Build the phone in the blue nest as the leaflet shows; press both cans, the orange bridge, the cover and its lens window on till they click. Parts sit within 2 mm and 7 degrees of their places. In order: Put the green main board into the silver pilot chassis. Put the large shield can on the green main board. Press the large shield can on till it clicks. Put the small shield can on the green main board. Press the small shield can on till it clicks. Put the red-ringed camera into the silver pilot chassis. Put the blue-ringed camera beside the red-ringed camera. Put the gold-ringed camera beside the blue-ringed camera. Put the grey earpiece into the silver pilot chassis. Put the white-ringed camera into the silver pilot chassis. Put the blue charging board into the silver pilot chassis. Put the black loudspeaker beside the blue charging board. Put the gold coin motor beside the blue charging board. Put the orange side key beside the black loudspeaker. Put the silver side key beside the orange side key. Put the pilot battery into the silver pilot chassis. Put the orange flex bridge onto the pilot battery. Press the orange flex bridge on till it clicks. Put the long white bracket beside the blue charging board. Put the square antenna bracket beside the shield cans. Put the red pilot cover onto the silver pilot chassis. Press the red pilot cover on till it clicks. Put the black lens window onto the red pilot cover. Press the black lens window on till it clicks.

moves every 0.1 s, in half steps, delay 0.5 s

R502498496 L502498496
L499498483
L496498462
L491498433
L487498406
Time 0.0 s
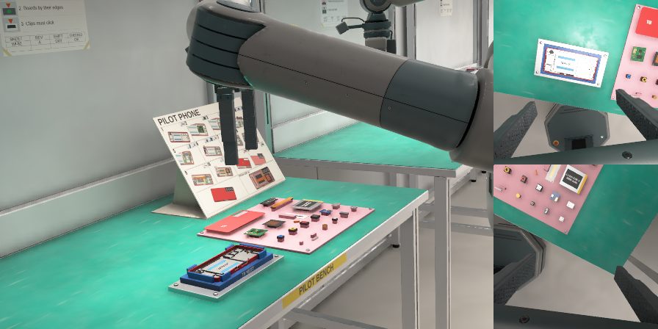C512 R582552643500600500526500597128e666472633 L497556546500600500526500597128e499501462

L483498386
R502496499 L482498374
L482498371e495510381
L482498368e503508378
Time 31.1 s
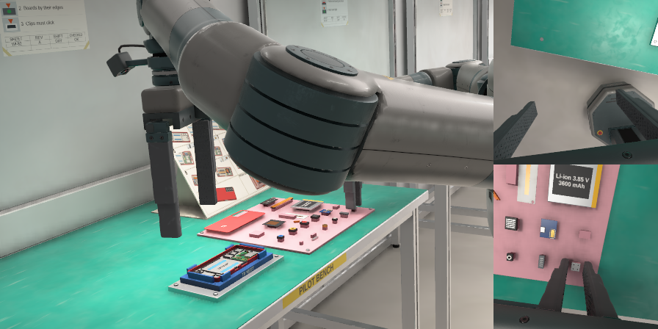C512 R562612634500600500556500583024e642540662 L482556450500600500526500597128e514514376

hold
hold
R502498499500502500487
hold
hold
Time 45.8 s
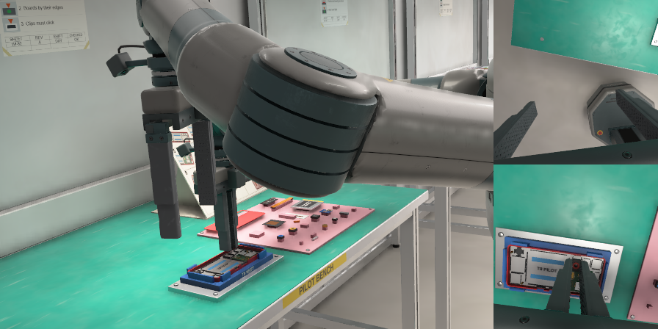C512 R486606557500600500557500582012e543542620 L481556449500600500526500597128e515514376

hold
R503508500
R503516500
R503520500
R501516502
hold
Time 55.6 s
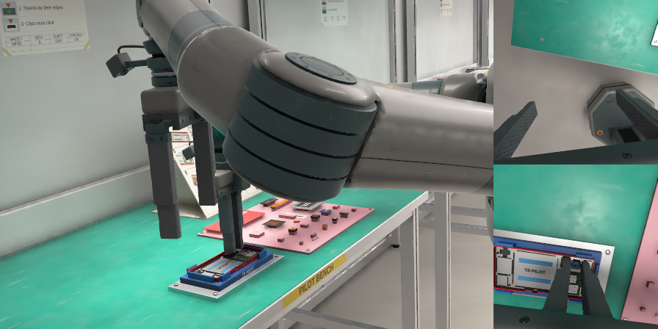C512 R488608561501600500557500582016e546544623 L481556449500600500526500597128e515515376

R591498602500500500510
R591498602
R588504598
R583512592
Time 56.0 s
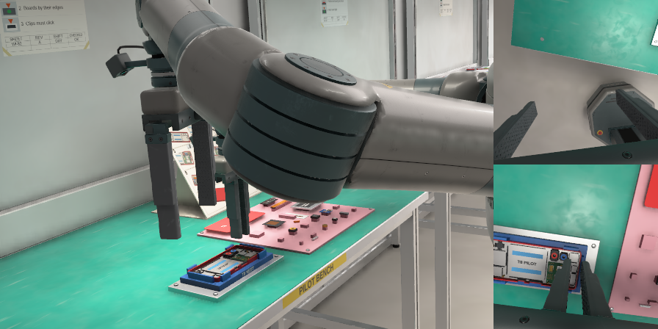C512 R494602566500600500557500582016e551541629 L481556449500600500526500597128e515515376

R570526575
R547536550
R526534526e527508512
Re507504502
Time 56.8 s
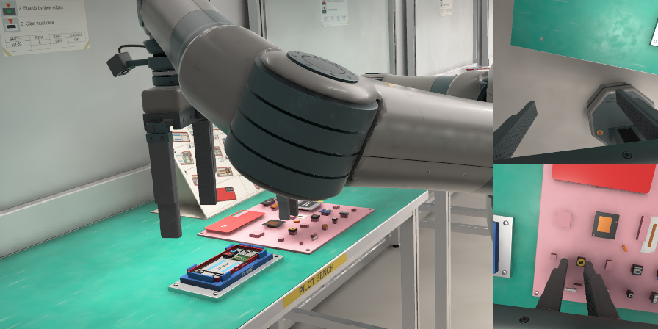C512 R520605597499600500557500582026e584543653 L482556450500600500526500597128e515515376

hold
hold
R500498497
hold
hold
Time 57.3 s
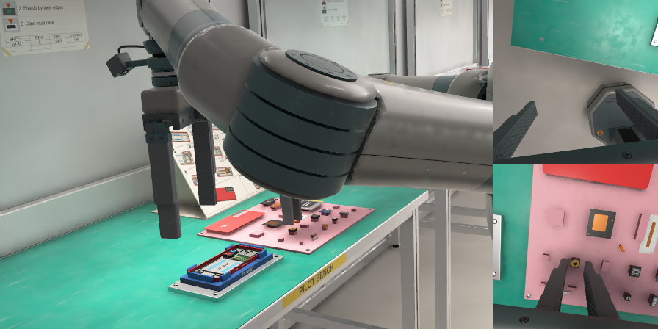C512 R521607598500600500557500582026e586543653 L481556450500600500526500597128e514515376

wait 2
R503514500
R503526500500502500500
R503526500
R502518499
hold
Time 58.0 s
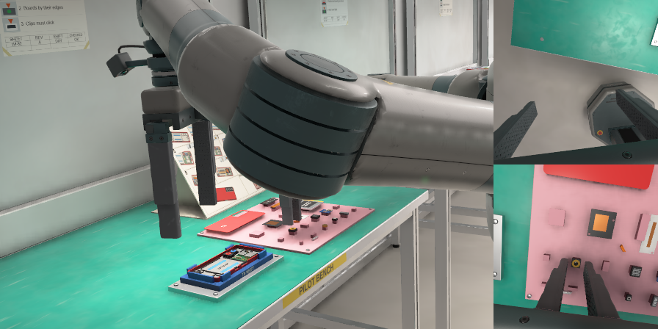C512 R521607597500600500557500582026e585543653 L481556450500600500526500597128e514515376

hold
hold
hold
R503498500500500500487
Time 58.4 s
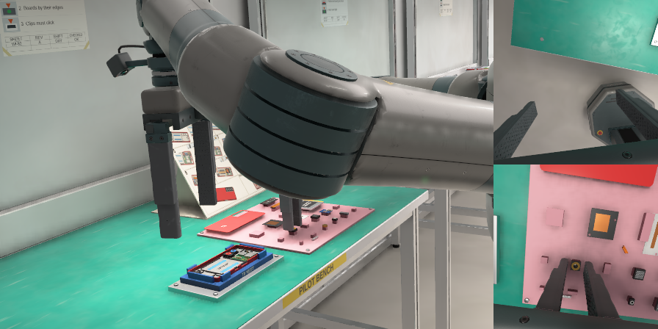C512 R521611598500600500557500582026e585545653 L481556450500600500526500597128e515515376

hold
hold
R502498499500500500496
R502488499
R499472498
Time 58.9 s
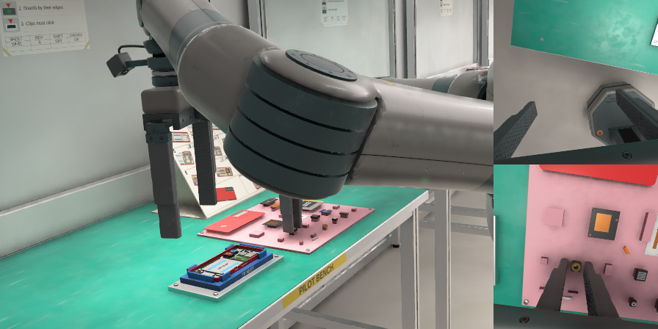C512 R521612597500600500557500582026e585546653 L481556450500600500526500597128e514515376

R488452484
R469440464
R446444438
R427462418e397478444
R414482405
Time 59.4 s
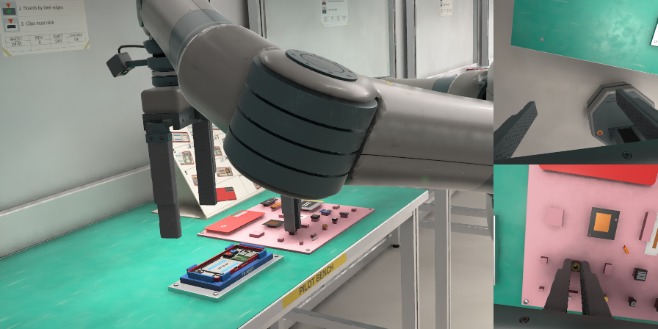C512 R521612597500600500557500582015e585545653 L481556450500600500526500597128e514515376

R409492398
R410498400500498503500
R413502403500498503500
R428512419
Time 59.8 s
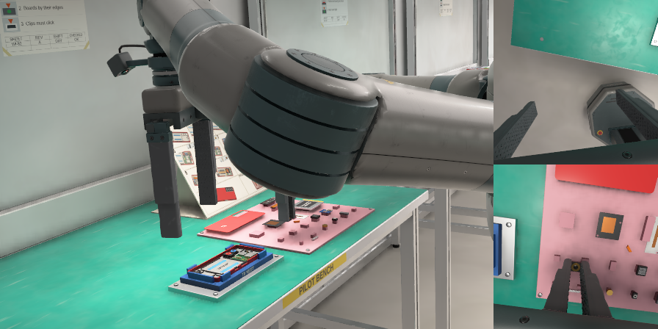C512 R517603593500600500557500582015e579542650 L482556450500600500526500597128e514515376

R447520440
R470522465
R488516484
hold
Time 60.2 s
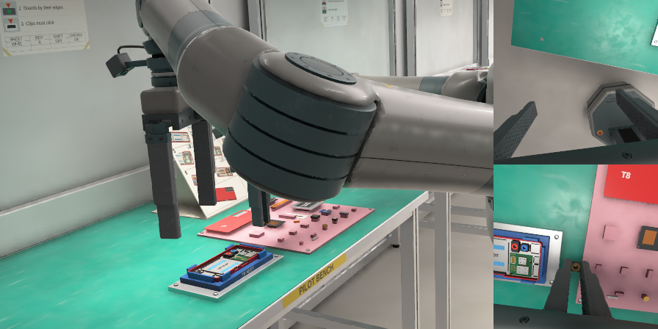C512 R502601577501600500557499582015e560540638 L481556449500600500526500597128e514515376

hold
hold
hold
R503504500
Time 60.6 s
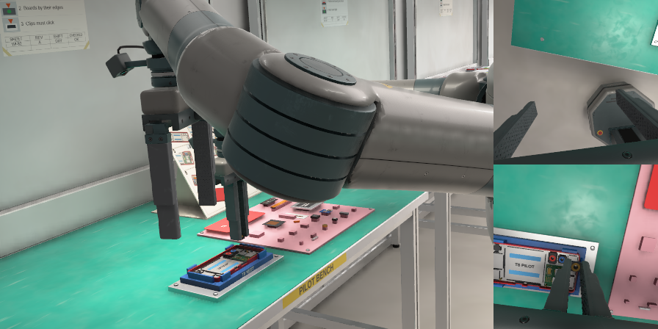C512 R491604565501600500557499582015e549542627 L481556449500600500526500597128e515515376

R503510500
R503514500
R503512500
hold
hold
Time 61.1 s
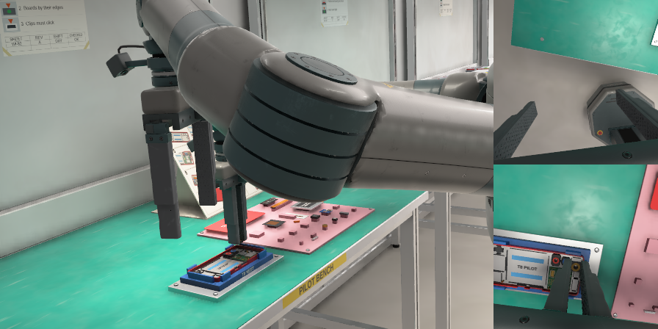C512 R491605564500600500557500582015e548543627 L481556449500600500526500597128e515515376

hold
hold
hold
hold
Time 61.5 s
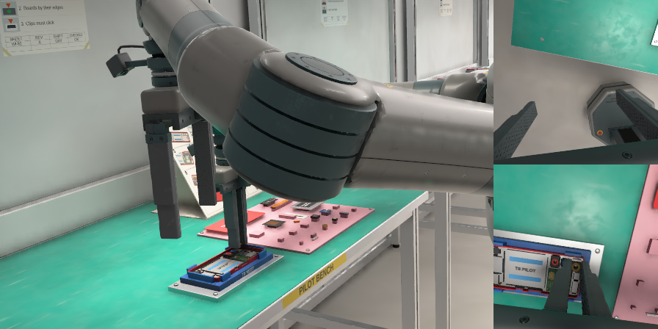C512 R491607564500600500557500582015e548544627 L481556449500600500526500597128e515515376

R502498503
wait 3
R503498500500500500510
R503498500500500500504
hold
hold
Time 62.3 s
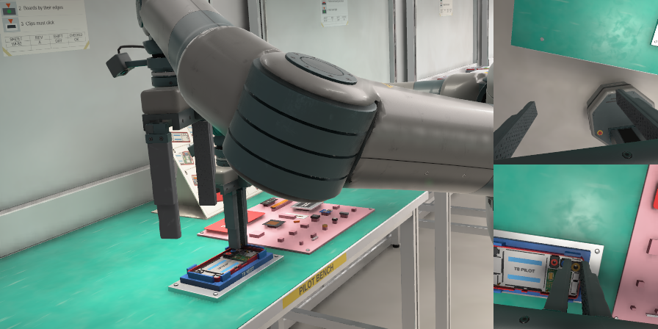C512 R491607565500600500557500582015e549544627 L481556449500600500526500597128e515515376

R503496500
R507482505
R517466515
R543460538
R570466562e561480561
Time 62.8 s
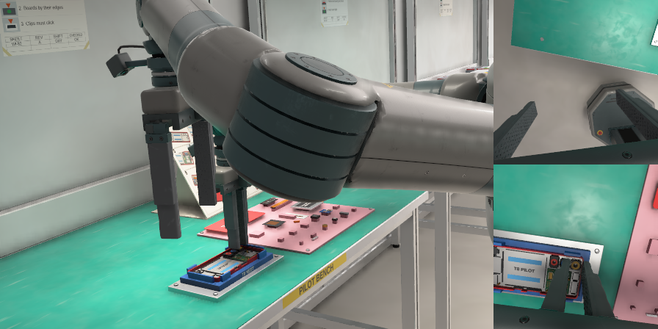C512 R491607565500600500557500582019e549544627 L481556449500600500526500597128e515515376

R593480582
R603488592
R607496596
R608498598
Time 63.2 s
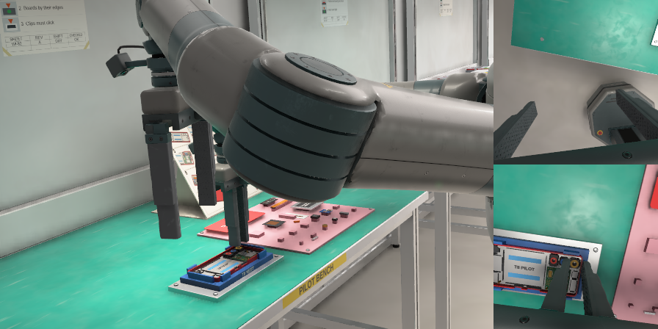C512 R492605565500600500557500582019e549543628 L481556449500600500526500597128e515515376

R608500598
R610500597
R610498597
R610498597
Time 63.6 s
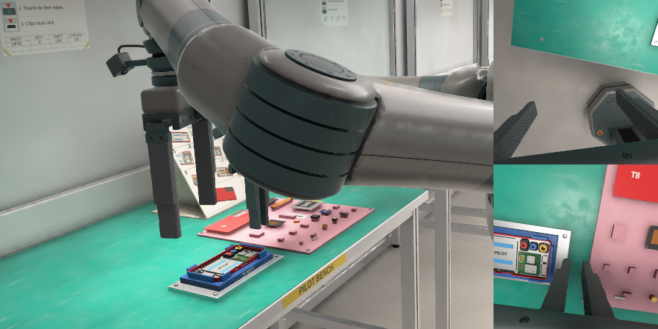C512 R505601577499600500557500582019e562540640 L482556449500600500526500597128e515515376

R610498597e647490544
R609500595
R606508592
R597516584
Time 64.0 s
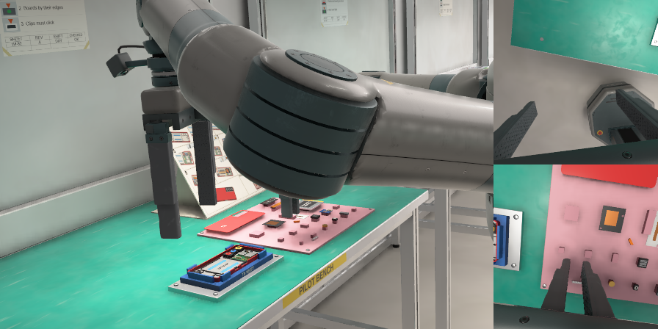C512 R523601593499600500557501582019e584541653 L481556450500600500526500597128e515515376

R573530562
R545538538
R521532517
hold
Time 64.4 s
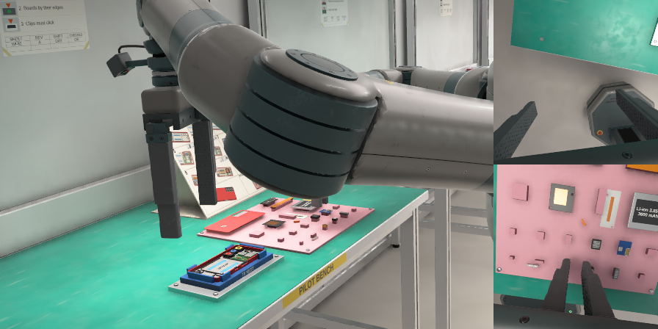C512 R541601610500600500557501582019e609540661 L482556450500600500526500597128e515515376

hold
hold
hold
hold
